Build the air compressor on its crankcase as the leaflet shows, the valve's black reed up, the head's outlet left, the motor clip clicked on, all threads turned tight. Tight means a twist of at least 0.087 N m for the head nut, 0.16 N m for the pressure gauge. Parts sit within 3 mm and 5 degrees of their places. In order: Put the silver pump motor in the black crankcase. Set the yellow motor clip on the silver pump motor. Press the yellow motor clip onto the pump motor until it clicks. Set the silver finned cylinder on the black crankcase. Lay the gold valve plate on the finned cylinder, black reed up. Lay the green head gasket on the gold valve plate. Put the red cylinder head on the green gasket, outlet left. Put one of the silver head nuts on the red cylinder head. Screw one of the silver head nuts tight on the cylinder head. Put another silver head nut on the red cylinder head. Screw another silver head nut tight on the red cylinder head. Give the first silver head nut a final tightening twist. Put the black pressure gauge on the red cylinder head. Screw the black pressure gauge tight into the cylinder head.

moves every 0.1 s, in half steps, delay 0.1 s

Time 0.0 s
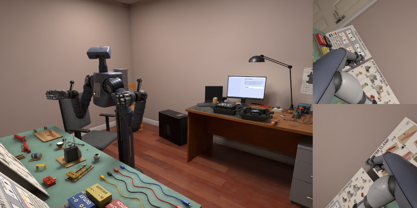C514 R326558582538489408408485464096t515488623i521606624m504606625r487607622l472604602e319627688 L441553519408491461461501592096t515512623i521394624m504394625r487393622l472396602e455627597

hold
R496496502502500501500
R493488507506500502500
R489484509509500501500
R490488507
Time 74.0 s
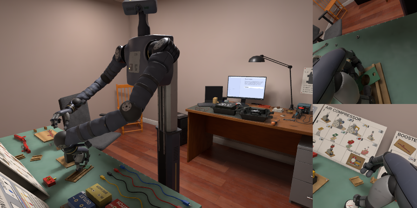C514 R351601529505581442448452429046t515516624i524577626m507577626r490540566l479539560e401538632 L407632465500600500486500401018t517477607i517431608m506456574r490460566l479461559e472555443

Lt500497500i500505500
Lt500496500i500505500
Lt500498500i500501500
Lt500498499i500502499m500500499r500500499
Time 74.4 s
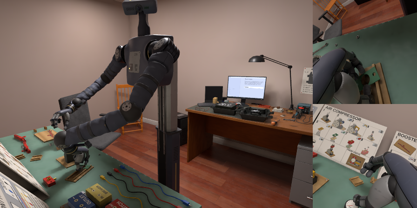C514 R351601529505581442448452429046t515516624i524577626m507577626r490540566l479539560e401538632 L407632465500600500486500401015t517476607i517435608m506456574r490460566l479461559e472555443

Lt501497498i501503498m500500497r500500497l501499498
Lt500498498
Lm500500497r500500497l501500497
Lm500500497r500500497l500500498
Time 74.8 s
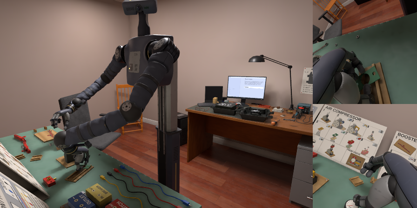C514 R351601529505581442448452429046t515516624i524577626m507577626r490540566l479539560e401538632 L407632465500600500486500401014t517475607i518434608m506456572r490460563l479461557e472555443

hold
L500498500m500500497r500499498l500499498
L500490500
L501478498
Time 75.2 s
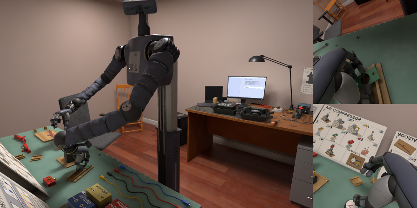C514 R351601529505581442448452429046t515516624i524577626m507577626r490540566l479539560e401538632 L407632465500600500486500401014t517475607i518434608m506456569r490460561l479460555e472555443

L500468500m500500499r499499498
L499460502500496500500
L496448502498492499500
L494436505500486500500
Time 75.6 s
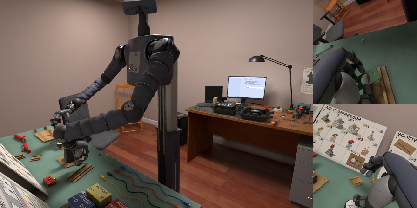C514 R351601529505581442448452429046t515516624i524577626m507577626r490540566l479539560e401538632 L407624465500600500488500401014t517475607i518434608m506456567r490459559l479460554e474554440

L489420509500480500500
L482406514500474500500e514482470
L472396522500466500500
L464394531500458500500
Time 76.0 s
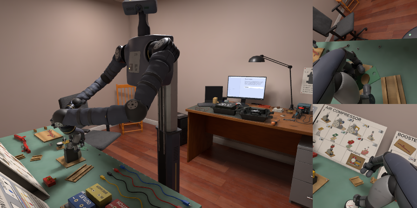C514 R351601529505581442448452429046t515516624i524577626m507577626r490540566l479539560e401538632 L403606468500600499505499400014t517475606i518434608m506456567r490458559l479460554e478552434

L450410543501446498500
L440434550501438498500
L440472550502438501500
L447504543502444501500
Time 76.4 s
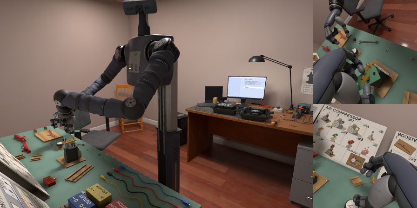C514 R351601529505581442448452429046t515516624i524577626m507577626r490540566l479539560e401538632 L392589477501600499544499410014t517475606i518434608m506456567r490458559l479460554e476550434

L462528532500454500500
L475536521499462502500
L486534512499474502500
L493524507500484500500
